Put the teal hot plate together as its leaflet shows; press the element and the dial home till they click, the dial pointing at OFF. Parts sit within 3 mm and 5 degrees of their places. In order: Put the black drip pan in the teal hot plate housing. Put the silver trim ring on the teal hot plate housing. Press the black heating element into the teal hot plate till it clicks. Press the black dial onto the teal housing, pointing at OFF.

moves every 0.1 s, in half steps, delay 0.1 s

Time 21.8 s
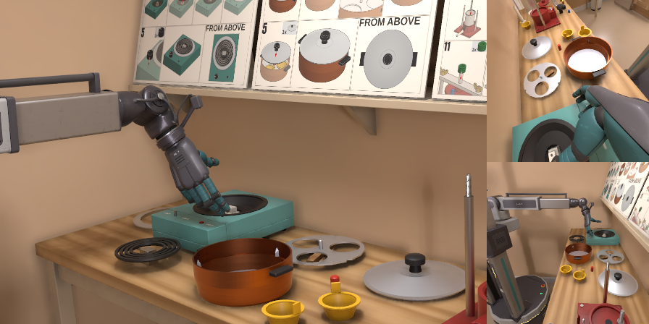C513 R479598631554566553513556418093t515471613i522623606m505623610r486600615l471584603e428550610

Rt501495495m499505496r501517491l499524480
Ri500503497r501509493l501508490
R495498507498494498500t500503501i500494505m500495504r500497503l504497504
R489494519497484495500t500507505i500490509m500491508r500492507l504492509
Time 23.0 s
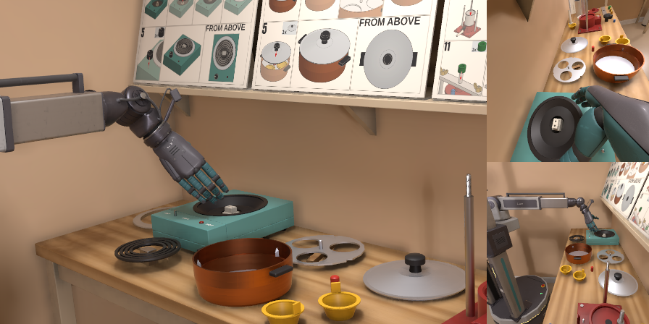C513 R471594645534566567556542429093t515478616i521615612m504616616r488616613l471612591e419550612

R478492541490468486500t500501500i500499500m500499500
R477494543490468486500t500501500i500501499
R475496543490468486500i500502499m500501500
R475498543490470484500m500501500
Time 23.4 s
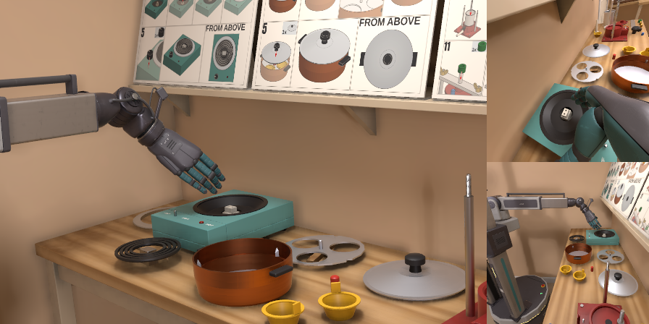C513 R466593654524569568576531442093t515480616i521614613m504615616r488616613l471612591e415550615

R475498543490470482500
R475498545490470482500
R475498545490470484500
R475500545488470484500
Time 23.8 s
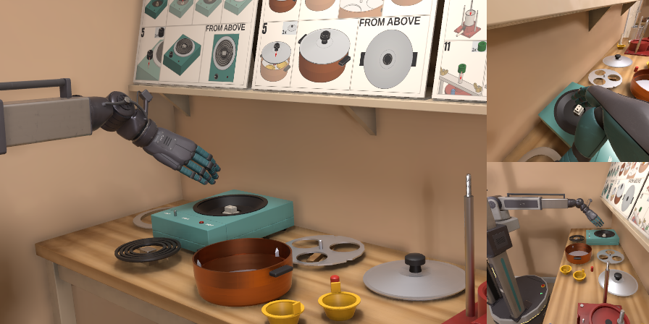C513 R460593664517572567590516460093t515480616i521614613m504616616r488616613l471612591e411552618

R475502543488470484500
R478504541488470484500
R478506539486470484500
R478510537486470486500
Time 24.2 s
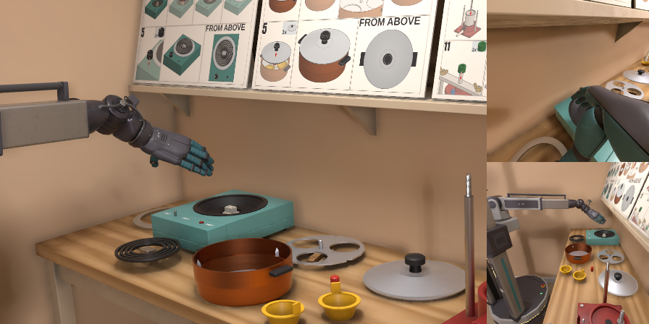C513 R456593673511577563598502481093t515480616i521614613m504616616r488616613l471612591e408554623

R481516534484472487500
R483522530482472487500
R486526528482472487500
R486528526482472487500
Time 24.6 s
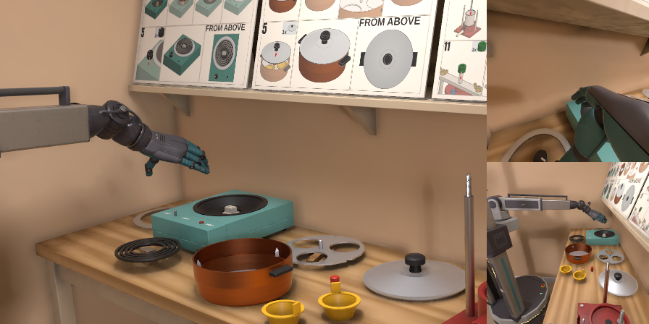C513 R452598679507584555600490503093t515480616i521614613m504616616r488616613l471612591e407557627

R486532524479472489500
R486532524479472489500
R486532524479474489500
R486532524477474489500
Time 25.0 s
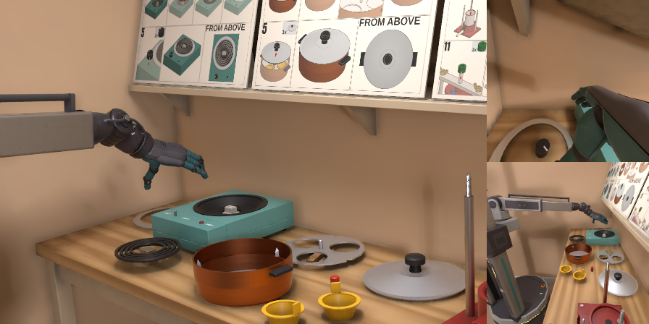C513 R449605684504591542595484526093t515480616i521614613m504616616r488616613l471612591e408562631

R486532524479472489500
R486532524480472487500
R486532524479474489500
R486532524479474489500
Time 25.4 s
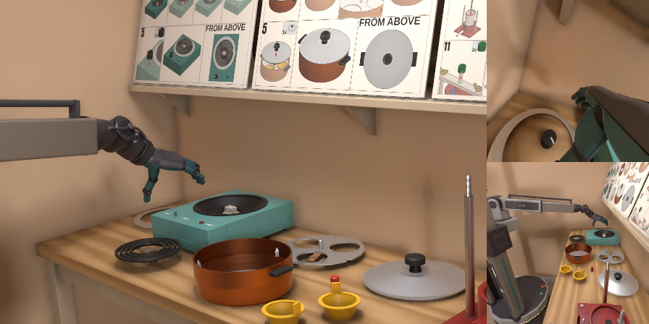C513 R446612689506596528586481547093t515480616i521614613m504616616r488616613l471612591e408566637

R486530524479474489500
R487526522481478489500
R487522518485482492500
R490518515489484494500
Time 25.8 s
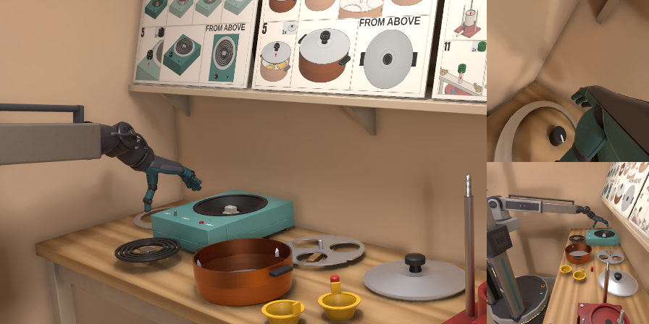C513 R444619693510598515575483564093t515480616i521614613m504616616r488616613l471612591e408570643

R495512509492490497500
R497506504496496497500
hold
hold
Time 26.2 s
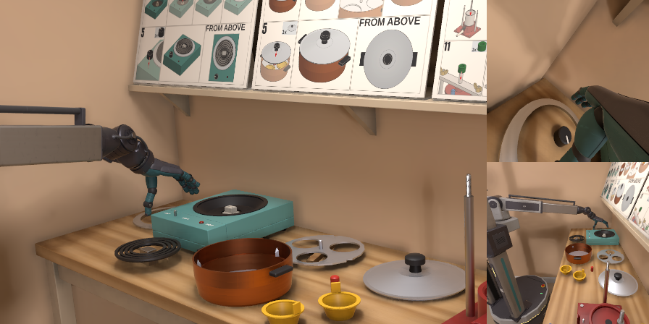C513 R443621695511599511570485570093t515480616i521614613m504616616r488616613l471612591e408572646

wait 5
R500500500
hold
hold
hold
R498506500
